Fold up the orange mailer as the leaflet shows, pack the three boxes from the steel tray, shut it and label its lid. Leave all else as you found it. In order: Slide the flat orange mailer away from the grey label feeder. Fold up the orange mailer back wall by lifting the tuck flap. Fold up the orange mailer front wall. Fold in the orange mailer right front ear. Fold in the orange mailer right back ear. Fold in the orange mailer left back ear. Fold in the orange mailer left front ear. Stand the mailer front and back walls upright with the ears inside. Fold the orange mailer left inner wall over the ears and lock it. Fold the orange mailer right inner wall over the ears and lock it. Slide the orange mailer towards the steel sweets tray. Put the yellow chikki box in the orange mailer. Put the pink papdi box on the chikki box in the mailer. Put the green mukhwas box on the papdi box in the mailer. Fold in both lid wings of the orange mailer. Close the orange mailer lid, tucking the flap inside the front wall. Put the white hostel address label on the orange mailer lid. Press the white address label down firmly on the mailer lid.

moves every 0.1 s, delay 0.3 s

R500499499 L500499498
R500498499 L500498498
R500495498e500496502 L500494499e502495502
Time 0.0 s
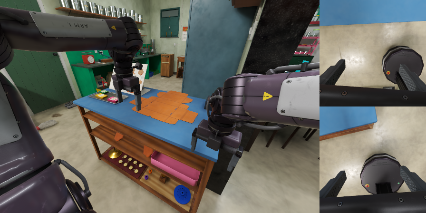C529 R539586318500600500580500440110e552492238 L462560365500600500580500440110e427494298 E537529

R500490498e500491502 L500489499e501490502
R500484499e500486502 L500484498e501485502
R500480499e500483502 L500481498e501482502
R501477499e499480501 L501476499e503479502
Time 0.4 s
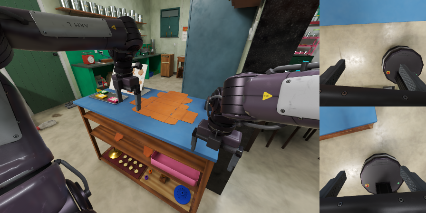C529 R539586318500600500580500440110e552493238 L462560365500600500580499440110e427495298 E537529

R501474498e499479500 L501473499e506477501
R500474498e499480500 L500474498e505478501
R500479498e500481502 L500479498e501481502
R500481499e500482503 L500481498e500481503
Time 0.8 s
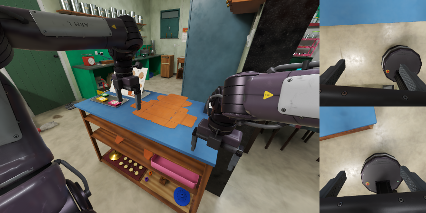C529 R539585318500600500580500440110e552494237 L463559365500600500580500440110e427495298 E537529

R500480499e500481503 L500480499e501480502
R500479498e499480502 L500479499e502479502
R500478498e499480502 L501478498e502479502
R500477498e499480502 L501477498e502479502
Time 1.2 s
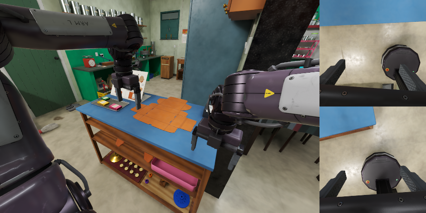C529 R539584318500600500580500440110e552493237 L462558365500600500580500440110e428495297 E537529

R500479499e500481503 L500478498e501480502
R500479499e500481503 L500479498e502480502
R500480499e500481503 L500480498e501480502
R501479498e500480502 L500479498e501480502
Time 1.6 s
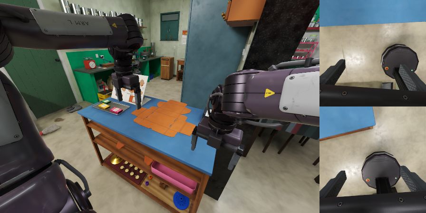C529 R539584318500600500580500440110e552493237 L463558365500600500580500440110e428495297 E537529

R501479498e500480502 L500478498e502480502
R500479498e499481502 L500478499e502480502
R500479498e499481502 L500479499e502480502
R500479498e500481502 L500479498e502480502
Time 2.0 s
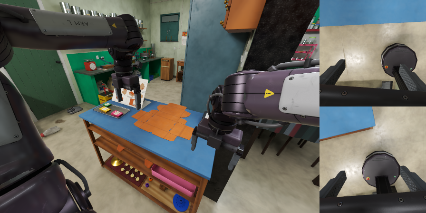C529 R539584318500600500580500440110e552493237 L462558365500600500580500440110e428495297 E537529

R500479499e500481502 L501478498e502480502
R500479499e500481503 L501479498e502480502
R500479498e500481503 L500479498e502480502
R500479498e500481502 L500479498e502480502
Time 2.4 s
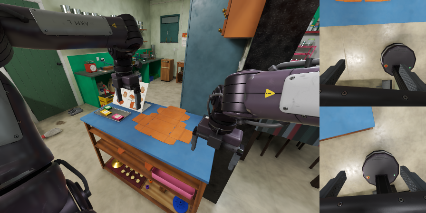C529 R539584318500600500580500440110e552493237 L462558365500600500580500440110e428495297 E537529

R500481498e499481503 L500481498e500481503
R501485498e500482505 L500485498e497483504
R500491498e501488505 L500490498e499488504
R500496499 L500495499
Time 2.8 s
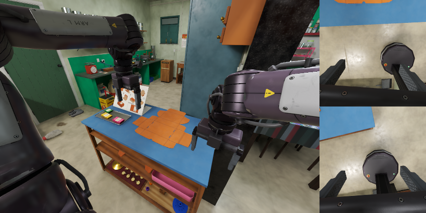C529 R539584318500600500580500440110e552493237 L462558365500600500580500440110e428494297 E537529

hold
hold
hold
hold
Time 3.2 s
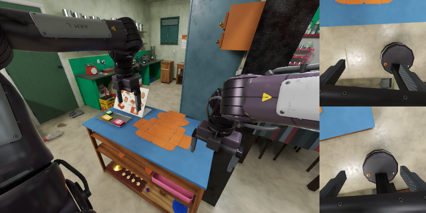C529 R539586318500600500580500440110e553493238 L462560365500600500580499440110e426494298 E537529

hold
B501502501
B502508502
L500499499 B504515503
B506521504
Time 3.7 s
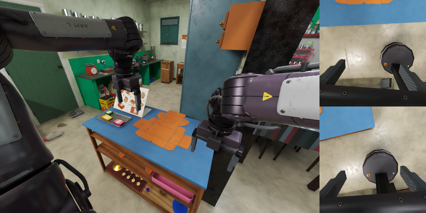C529 R539586318500600500580500440110e553493238 L462560365500600500580500440110e427494298 E537529

B508527506
B509533507
B511539508
B512543509
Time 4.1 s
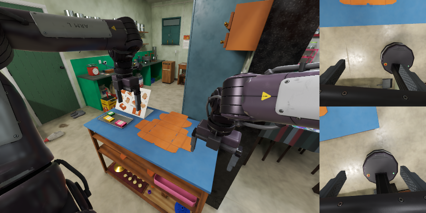C529 R539586318500600500580500440110e553493237 L462560365500600500580500440110e427494297 E537529

B513547510
B514550511
B515553511
B515554511
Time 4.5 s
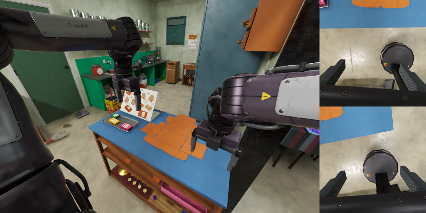C529 R539586318500600500580500440110e554493236 L462560365500600500580500440110e428494296 E537529

B515556512
B515556512
B516555512
B515554512
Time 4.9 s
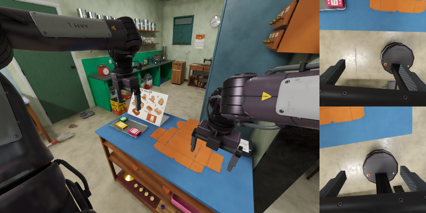C529 R539586318500600499580500440110e554493235 L462560365500600499580499440110e429494295 E537529

B515553511
B514550510
B513546510
B512542509
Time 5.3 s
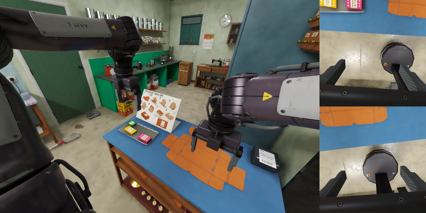C529 R539586318500600499580500440110e555492235 L462560365500600499580499440110e429494295 E537529

B511538508
B509532507
B507526506
B506521504
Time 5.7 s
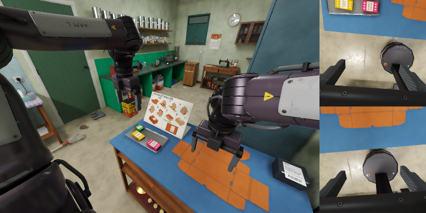C529 R539586317500600499580500440110e554492235 L463560364500600499580499440110e429494295 E537529

B504515503
B502508502
hold
hold
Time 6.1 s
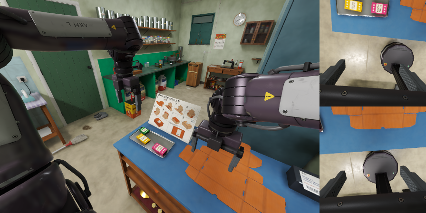C529 R539586317500600500580500440110e554492236 L463560364500600499580499440110e428494296 E537529

hold
hold
hold
E499501
